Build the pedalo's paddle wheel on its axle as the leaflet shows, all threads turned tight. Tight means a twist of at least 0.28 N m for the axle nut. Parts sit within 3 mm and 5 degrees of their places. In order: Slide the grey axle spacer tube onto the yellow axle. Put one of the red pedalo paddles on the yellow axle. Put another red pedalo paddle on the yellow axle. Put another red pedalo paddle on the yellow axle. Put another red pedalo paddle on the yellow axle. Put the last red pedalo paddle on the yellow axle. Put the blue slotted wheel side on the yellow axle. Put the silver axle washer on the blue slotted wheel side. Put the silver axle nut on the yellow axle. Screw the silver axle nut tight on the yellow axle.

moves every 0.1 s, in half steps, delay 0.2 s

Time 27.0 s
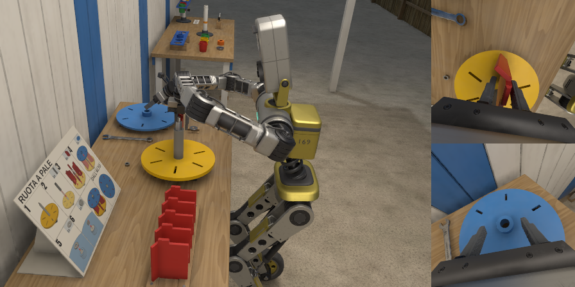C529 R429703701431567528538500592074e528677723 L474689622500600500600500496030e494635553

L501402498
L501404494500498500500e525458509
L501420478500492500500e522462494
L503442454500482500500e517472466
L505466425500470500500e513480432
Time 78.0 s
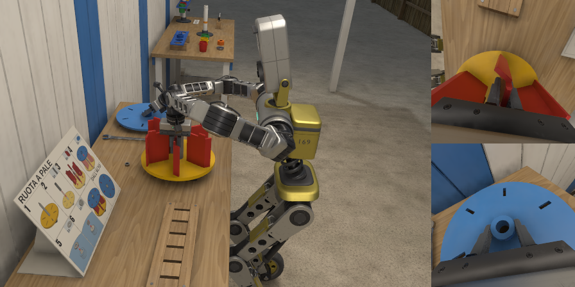C529 R423716704431567529539500592047e525681720 L471693575500600500400500504030e508627514

R500492500 L500492500
R500470500 L500470500
R504440500500498500500 L500442500
R513408498501494503500 L503412499
R523392496501490503500 L502396497499502502500
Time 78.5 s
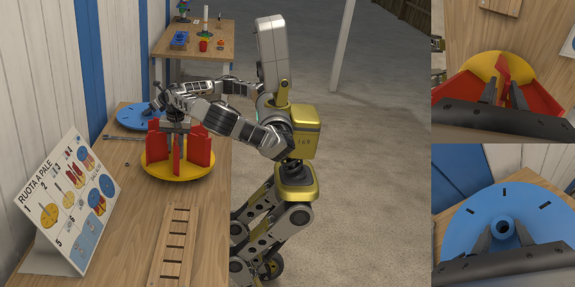C529 R423711704432568528538500592047e525679721 L471687575500600500400500504030e510625514

R528388495501486503500 L499400486496508503500
R529390493501484503500 L493418464490520506500
R530392487501484503500 L487444433482536513500
R533394477499484502500 L482462405475548520500
R537402459499482502500 L477470384469560524500e545506443
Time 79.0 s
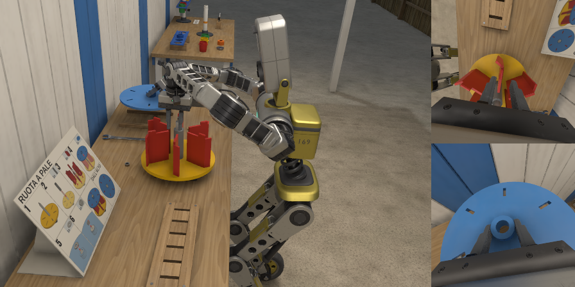C529 R431684702429567519526500597047e530670725 L470664567494600493402495520030e515619513

R538416439501480503500 L473472375465566526500e551516432
R537434420501476503500 L471474374465566526500e555532425
R536452406499476502500e484478491 L472474382466566525500e558542425
R537466397500478500500e476480485 L475474392469562524500
R536476394502478501500e473486483 L479476406472554521500
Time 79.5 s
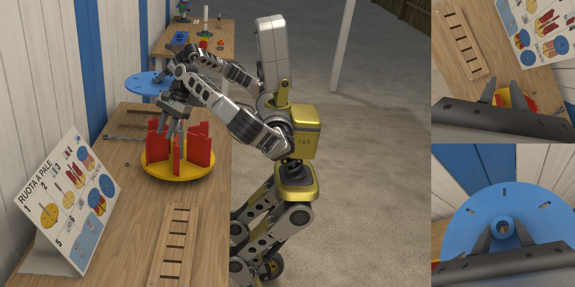C529 R441664685426567505507500600047e528664724 L462656535462590477432490573030e529626495

R534482393499476502500e470488479 L482482421477544517500
R534482393499476502500 L486486439481534514500
R536484394500478500500 L489488457485524510500
R536484394499478502500 L495492472490516506500
R536486394499476502500 L498496487496508503500
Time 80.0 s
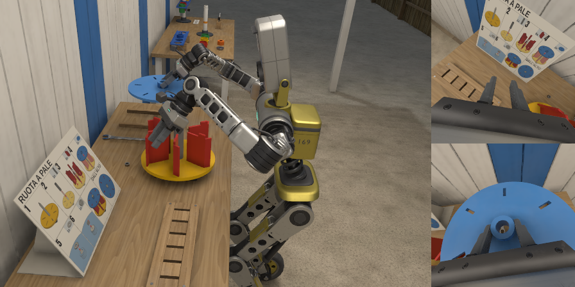C529 R450660657427567490486500599047e519660717 L458651516441578479465499594030e540638483

R538490395500474500500
R538492395500474500500
R538492395499474502500
R538494395499474502500
R539496396500474500500
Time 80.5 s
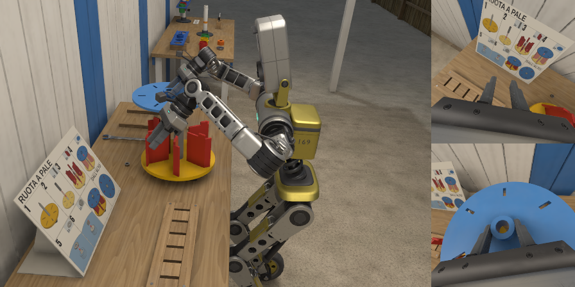C529 R460658628431567473463500593047e508656705 L458651514439577480469500595030e541639483

R539496401500474500500
R534496409499476502500
R531498423499480502500
R523504442500486500500
R515518465500490500500
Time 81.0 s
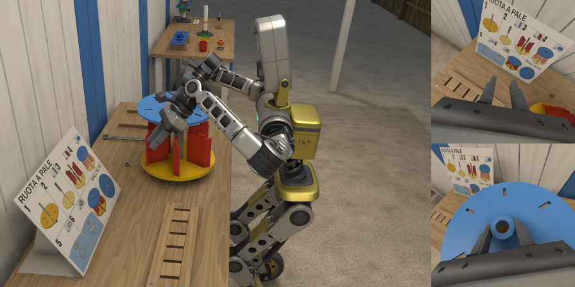C529 R470658601439567458443500582047e499654690 L458651514439577480468500595030e541639483

R507528483
R503530495
R503522499
R502510501
hold
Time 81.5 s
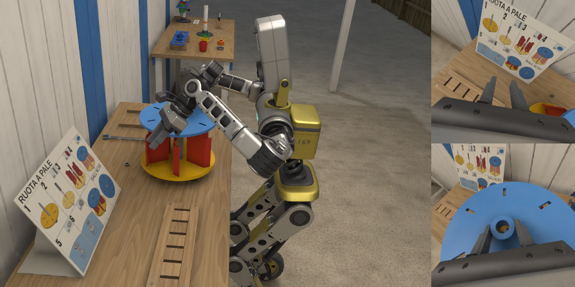C529 R471665597441567456440500580047e498657687 L458651514439577480468500595030e541639483

hold
R501496503499500502500
hold
R502496501
hold
hold
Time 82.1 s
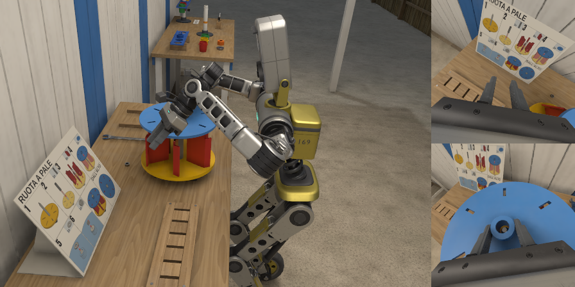C529 R471665598441567456440500580047e498658688 L458651514439577480468500595030e541639483

hold
R500500500
R500506500
R502516501
R502522501
R502522501500498500500
R500522500
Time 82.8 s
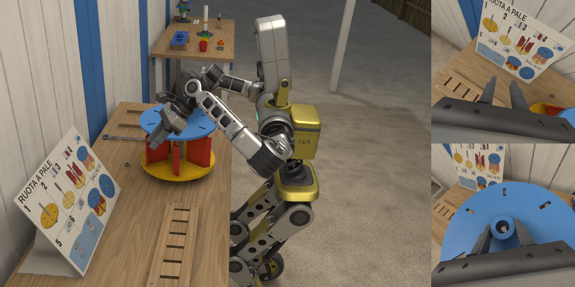C529 R471669598440567456440500580047e498660688 L458651514439577480468500595030e541639483

R502518501e503508511
R502516501
R502514501
R501512498
R501508498
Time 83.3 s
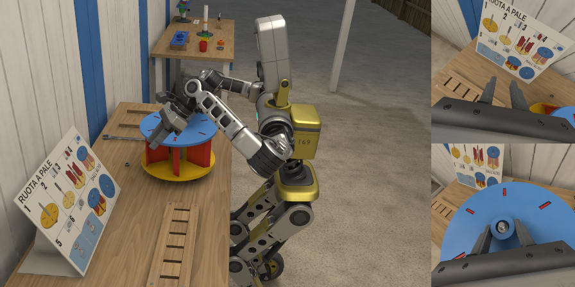C529 R471675598441567455439500580047e498663690 L458651514439577480468500595030e541639483

hold
hold
R500498500500500500500
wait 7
R500500500500500500527
hold
hold
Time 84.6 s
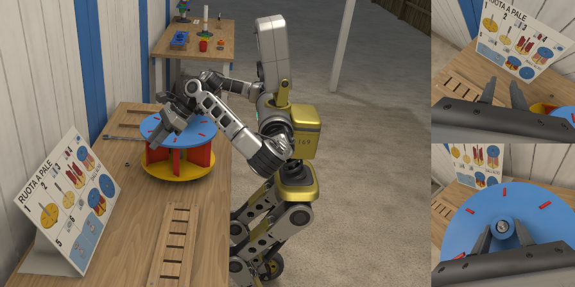C529 R471675598441566455439500580058e499663690 L458651514439577480468500595030e541639483

hold
R500496500
R500476500
R501456503501500498488
R503448515
R506452535501502498500
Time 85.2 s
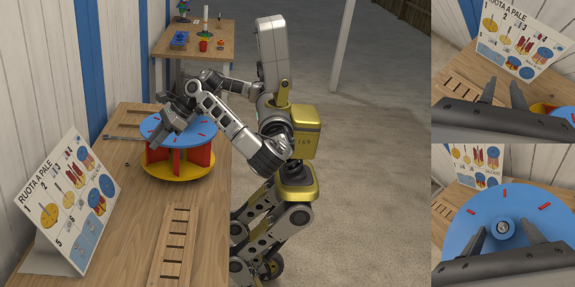C529 R471672598441567455440500580073e498660689 L458651514439577480468500595030e541639483

R510468569502506497500
R513486596503508495500
R516496619504508493500
R519498631507510492500
R518500636507510492500
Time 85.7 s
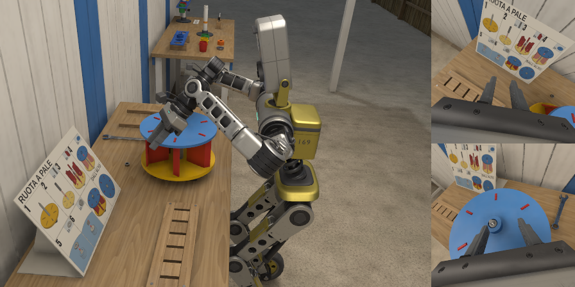C529 R474663615441569459443501582062e507659704 L458651514439577480468500595030e541639483

R518504636505510491500
R518520633505510491500
R518538629506510490500
R519562618506510490500
R518582604505512491500
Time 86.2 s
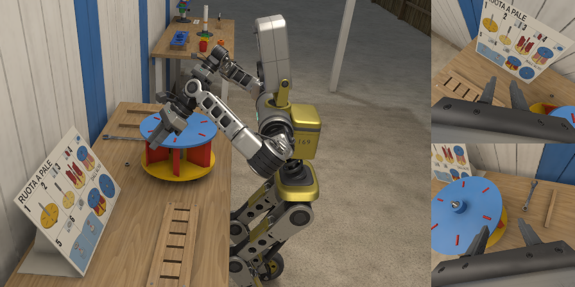C529 R479667654444576468452501587062e534665727 L458651514439577480469500595030e541639483

R516598591505512491500
R515606579505510491500
R513604567504508493500
R509596553505506496500
R507582533505504496500
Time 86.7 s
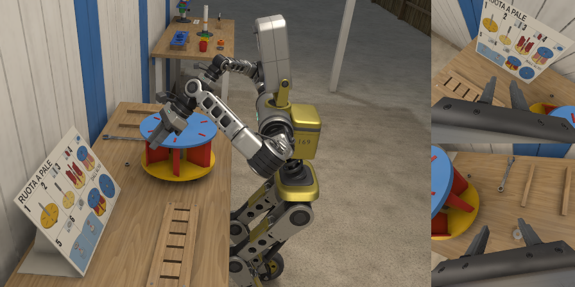C529 R483690676447581476459501591062e568663735 L458651514439577480469500595030e541639483

R505570516
R503552506
R501534503
R500516500
R500506500
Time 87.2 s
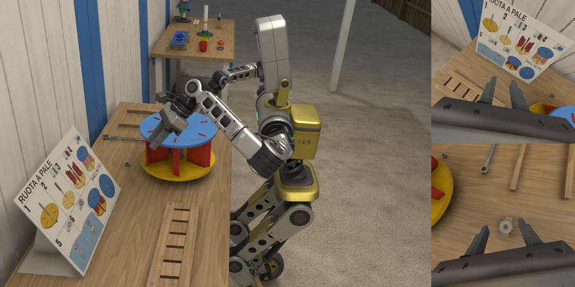C529 R484709683448583479461500592062e573660734 L458651514439577480468500595030e541639483

hold
hold
hold
R495516497498502499500
R490536494
R487546495
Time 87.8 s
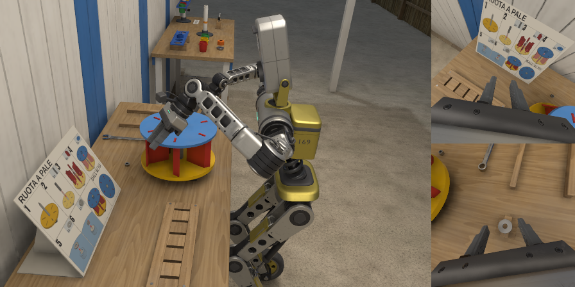C529 R484710683448583479462500592062e572661734 L458651514439577480468500595030e541639483

R490546497
R495538497
R497526498
R498514499
hold
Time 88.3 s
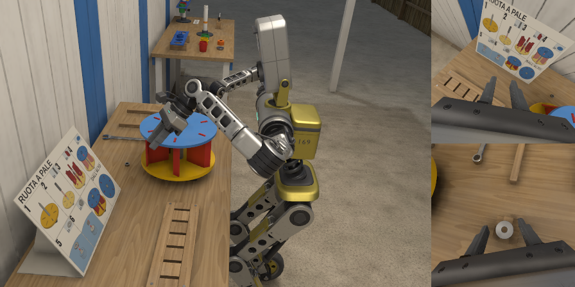C529 R482722681448583478462501593062e568664735 L458651514439577480468500595030e541639483

hold
R500498500500500500460
R500498500500500500460
R500500500500500500460
R502500497500500500490
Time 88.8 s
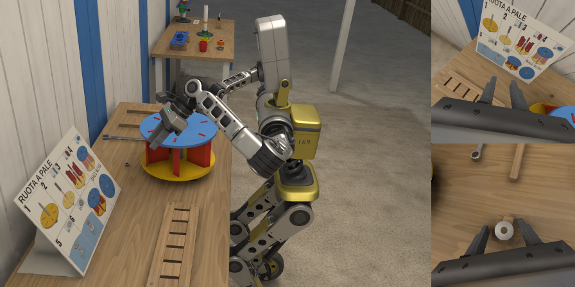C529 R481723682448583479463500593037e568664735 L458651514439577480468500595030e541639483

R502500497500500500490
R500502496500498500490
hold
R499502497498500499500
hold
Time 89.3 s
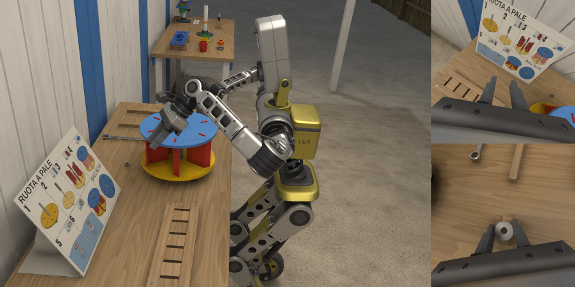C529 R482723682448583479462500593036e568664735 L458651514439577480468500595030e541639483

hold
hold
R500478496
R500452496
R498422495
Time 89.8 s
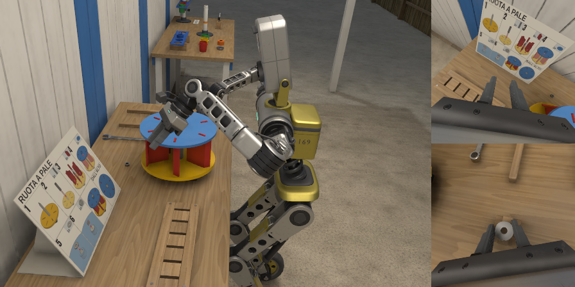C529 R482721681448583479463501593036e568664735 L458651514439577480468500595030e541639483

R497402489500498500500
R495390472500496500500
R494386458500494500500
R492384452500494500500e417516493 Le500500500
R491386450500494500500e399502488
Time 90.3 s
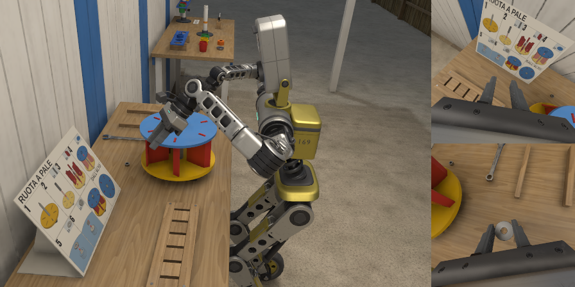C529 R481695676449583477460500592036e562666735 L458651514439577480468500595030e541639483

R490390440500494500500
R490398428500494500500
R487416413500494500500
R486436396500492500500
R484460384500492500500
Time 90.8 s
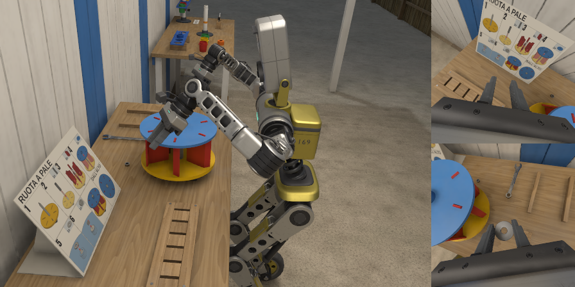C529 R478667658450583475455500589036e531663725 L458651514439577480468500595030e541639483

R482478376499494502500
R483492374499494502500
R485496375499494502500
R485498379499494502500
R486498385500494500500
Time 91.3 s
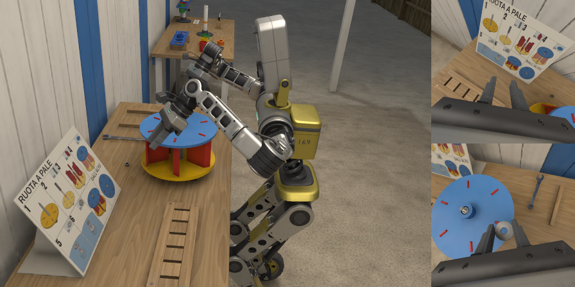C529 R474661625452583472450500587036e506653702 L458651514439577480468500595030e541639483

R487498399500494500500
R489500416
R491508438497496501500
R495516456
R496524477
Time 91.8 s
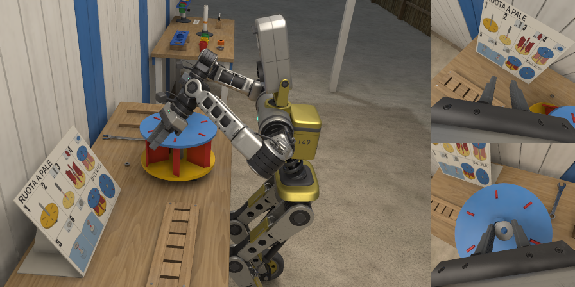C529 R471661599453583470446500584036e497649681 L458651514439577480468500595030e541639483

R498526492
R500516500
hold
R500500500
hold
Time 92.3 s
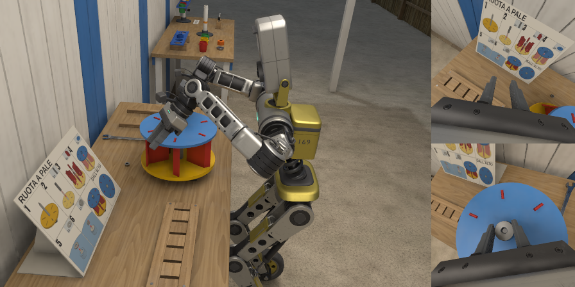C529 R471665597453583469446500584036e496651679 L458651514439577480468500595030e541639483

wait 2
R502504501
R501508503
R499514502
R499516502
R500518500
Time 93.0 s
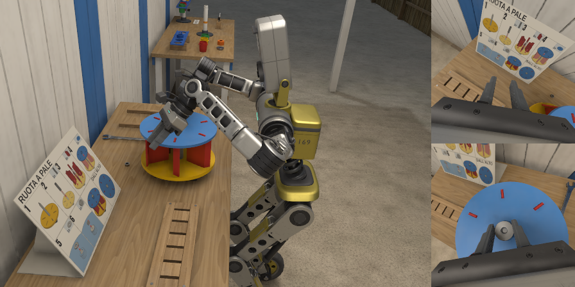C529 R471667597453583469446500584036e496652680 L458651514439577480468500595030e541639483

R500516500
R500510500
R500504500
hold
hold
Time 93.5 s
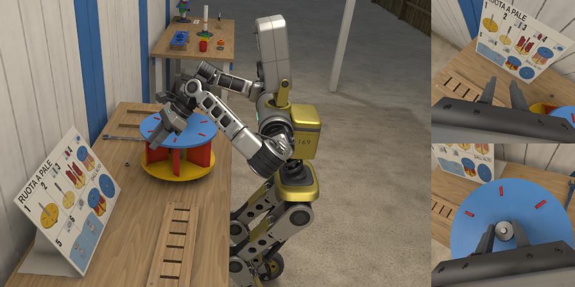C529 R470670597453583469446500584036e496654680 L458651514439577480468500595030e541639483

R500502500500500500526
hold
hold
hold
R500486500
R500466500
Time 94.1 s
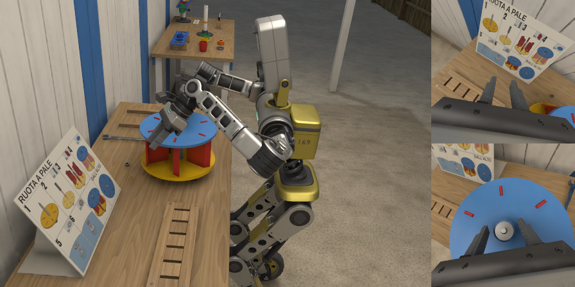C529 R470671597453583469446500584062e496654680 L458651514439577480468500595030e541639483

R500450504
R498444515500504500500
R496452537500510500500
R490468563501518503500
R486482591500524504500
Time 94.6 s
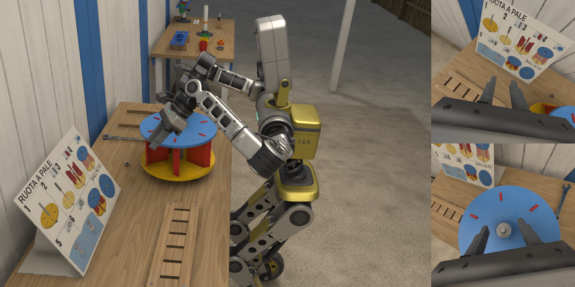C529 R470659601452583471449500586062e497648681 L458651514439577480468500595030e541639483

R485490613500530504500e541488587
R484492624500532504500e552486593
R485490626500532504500e552498584
R483490626498534503500
R482490627500534504500
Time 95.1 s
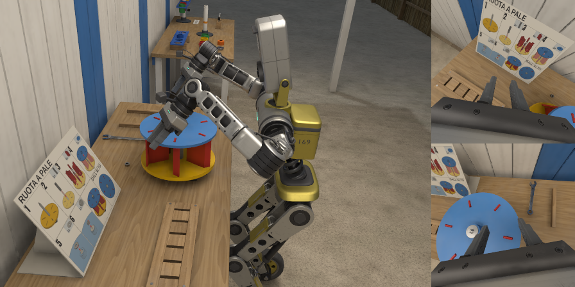C529 R465655634442580486476499597062e508646702 L458651514439577480469500595030e541639483

R485490626500534504500
R486490625500532504500
R486492616501532503500
R487492605501528503500
R490492588501524503500
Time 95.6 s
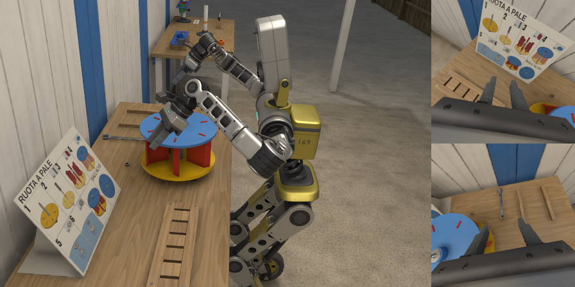C529 R462653664437578503504500600062e521650717 L458651514439577480469500595030e541639483

R493494574501520503500
R493496558501516503500
R496498541499510502500
R498498524500506500500
hold
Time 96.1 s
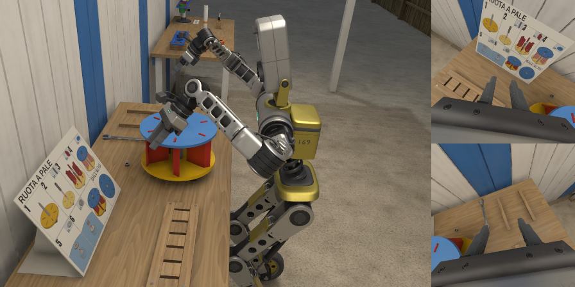C529 R460651683437577513520500598062e528652723 L458651514439577480468500595030e541639483

R499500502
hold
hold
B500500504
B500500515
B500500531
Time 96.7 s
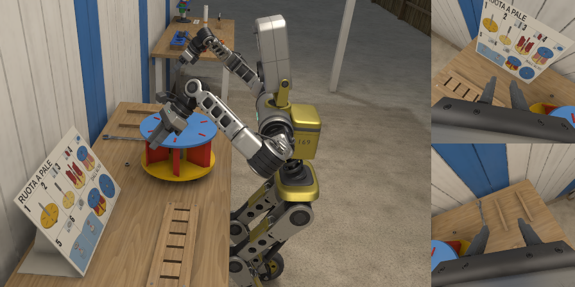C529 R459651684437577514521500598062e528652723 L458651514439577480468500595030e541639483

R499500497 L502500497 B500500547
R498500495 B500500559
B500500566
B500500570
L500500500 B500500569
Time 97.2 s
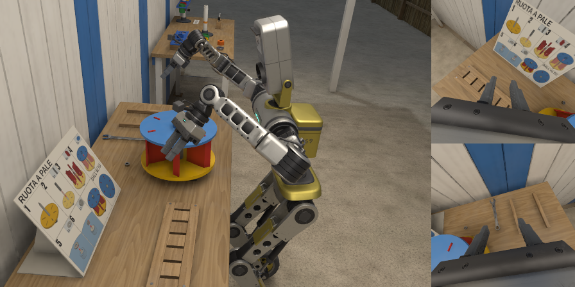C529 R447651661436577502503500600062e508652712 L476651494444577469452500588030e564639478

B500500563
B500500553
B500500540
L499500502 B500500524
R501500503
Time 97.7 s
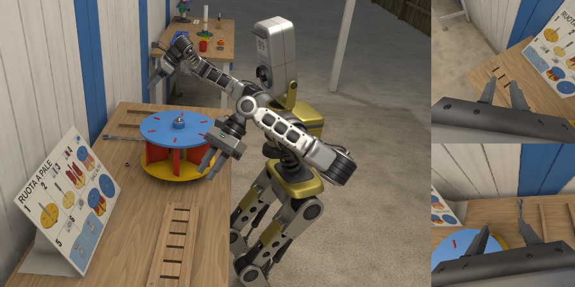C529 R437651630437577488481500598062e486652694 L504651474452577457433500574030e591640478

R500500504 L496500503
hold
hold
hold
R481512494500486500478 L500500500
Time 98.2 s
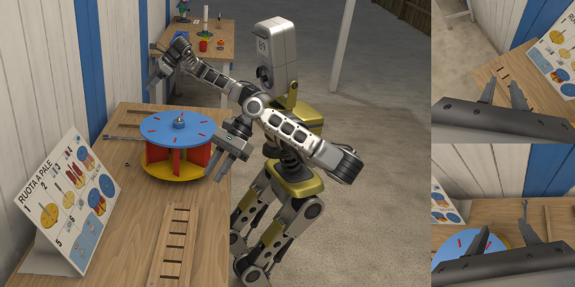C529 R437651630437577487480500598062e485652693 L504651474452577457433500574030e593639478

R456528489499470502500
R430546482498452503500
R415556476498438503500
R412566469496428503500
R421576461495422504500
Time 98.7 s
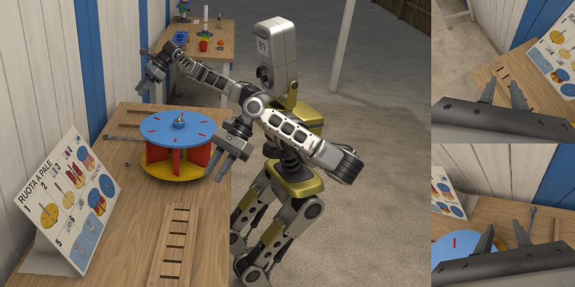C529 R424660626444576467449500586040e485659695 L504651474452577457433500574030e593639478

R447586452495420504500
R475592443495420504500
R505598434495422504500
R525604429494424503500
R533602436495432502500
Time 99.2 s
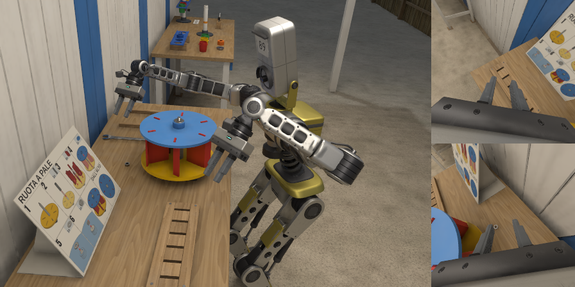C529 R413686610484572433403501524040e479670686 L504651474452577457433500574030e593639478

R531594448496444503500
R523580467499464502500
R511570483499482502500
R503554495500492500500
R501536498
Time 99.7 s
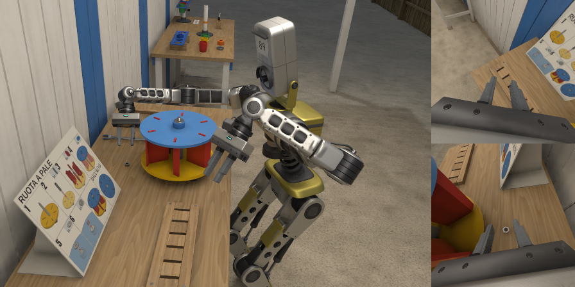C529 R419707601509571430401500488040e476680675 L504651474452577457433500574030e593639478

R500518500
hold
hold
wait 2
R502516497
R503534490
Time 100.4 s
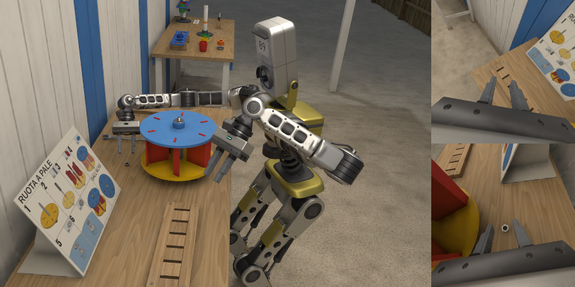C529 R419712600510571430401500486040e476682675 L504651474452577457433500574030e593639478

R503546486499500502500
R502544488
R503536490
R501526494
R501514498
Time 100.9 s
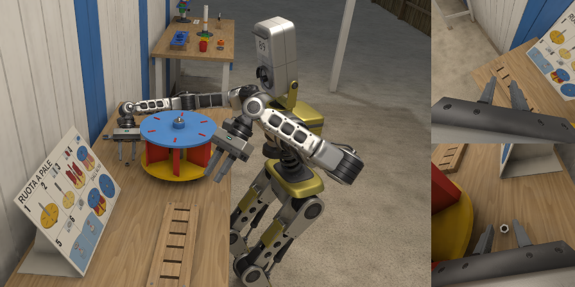C529 R420722598509570430401499486040e477687673 L504651474452577457433500574030e593639478

hold
R499500502
R499500502500500500460
R500500500
hold
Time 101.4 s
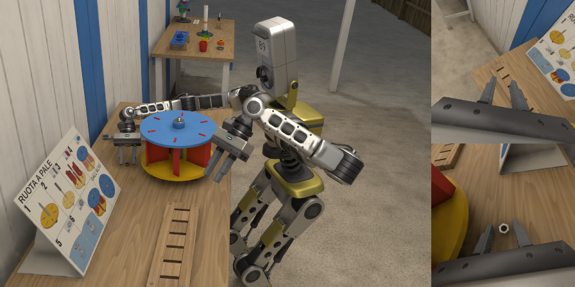C529 R420724597509570430401499486035e477688673 L504651474452577457433500574030e593639478

hold
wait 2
R496476500
R490450501
R484420500
R481400501
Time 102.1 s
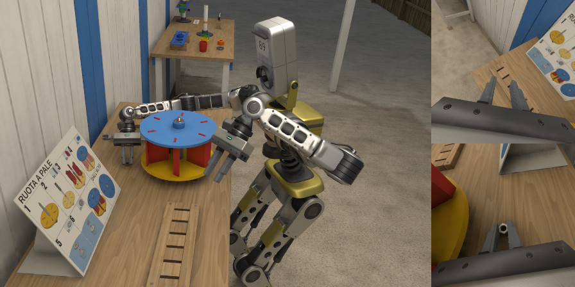C529 R419721597509570430401499486018e476685673 L504651474452577457433500574030e593639478

R481382501500502500500
R487374499500506500500
R498372499500514500500
R514374499500522500500
R530378499500530500500
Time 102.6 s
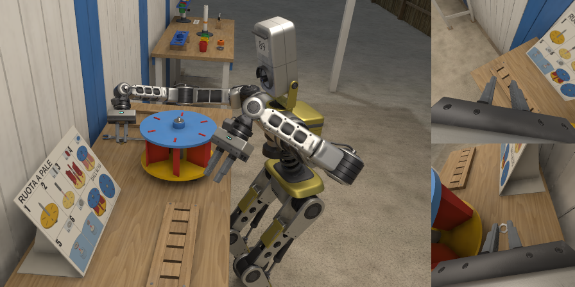C529 R416688598506570429400499492018e473671670 L504651474452577457433500574030e593639478

R545386497500534500500
R568408497499536497500
R591432498499536497500e526474560
R608460498500534500500e531478563
R620484498500532500500
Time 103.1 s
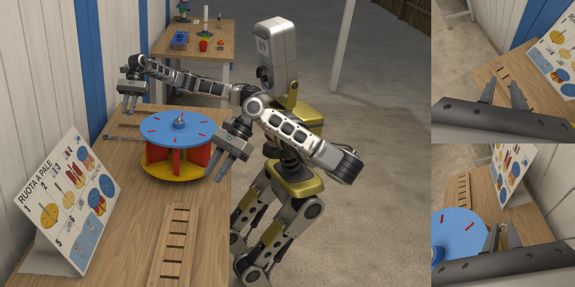C529 R431661597483571431403499523018e477662683 L504651474452577457433500574030e593639478

R620496498499532497500
R615498499499530497500
R600500501499526497500
R585502499501520498500
R564508499501516498500
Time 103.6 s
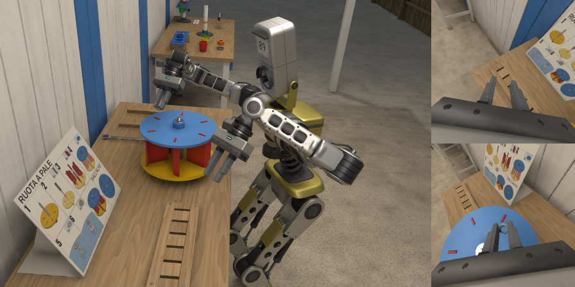C529 R459658597466570438412499548018e484657693 L504651474452577457433500574030e593639478

R547516498501512498500
R526524498
R509526500
R502518501
hold
